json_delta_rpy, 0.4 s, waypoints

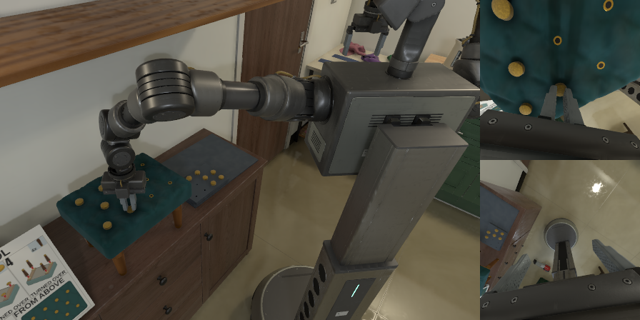R 381 -75 580, 0 0 -100, 0 -100 0, 110. L 18 722 245, 0 2 -100, -1 -100 -2, 13. Base. Camera -652 525 970, 76 -14 -64, -14 -99 6

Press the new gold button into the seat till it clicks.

{"right": {"position": {"x": 0.1, "y": 5.4, "z": 0.9}, "rotation": {"roll": -0.2, "pitch": 0.0, "yaw": 0.0}}, "left": {"position": {"x": 2.4, "y": -2.3, "z": 8.8}, "rotation": {"roll": -1.1, "pitch": -0.1, "yaw": -0.1}}, "base": {"forward": 0.1, "left": 0.0, "turn_left": 0.0}}
